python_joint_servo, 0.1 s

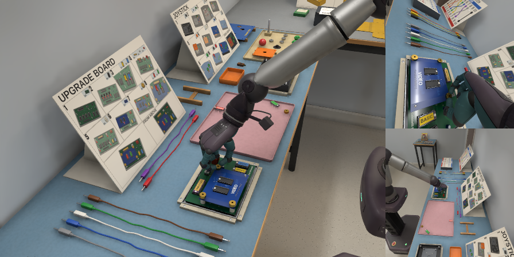R joints 17 27 30 107 27 24 -65, 524 142 31, -1 -1 -100, 65 76 -2, 3, tips 16 33 106, 19 59 108, 6 45 63, -10 41 57, -22 41 51. Torso joints 596. Base. Camera 275 860 693, 33 -75 -57, -92 -39 -3
arm.servo_j([0.303, 0.469, 0.520, 1.870, 0.470, 0.419, -1.133])
arm.gripper.move(0.003)
arm.move_thumb(0.016, 0.033, 0.106)
arm.move_index(0.019, 0.059, 0.108)
arm.move_middle(0.006, 0.045, 0.063)
arm.move_ring(-0.010, 0.041, 0.057)
arm.move_little(-0.022, 0.041, 0.051)
torso.move(0.596)
base.move(0.000, 0.000, 0.000)

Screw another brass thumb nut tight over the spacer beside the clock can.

arm.servo_j([-0.003, 0.369, 0.231, 1.968, 0.439, 0.221, -0.699])
arm.gripper.move(0.000)
arm.move_thumb(0.018, 0.038, 0.103)
arm.move_index(0.020, 0.050, 0.104)
arm.move_ring(-0.010, 0.043, 0.056)
arm.move_little(-0.021, 0.042, 0.051)
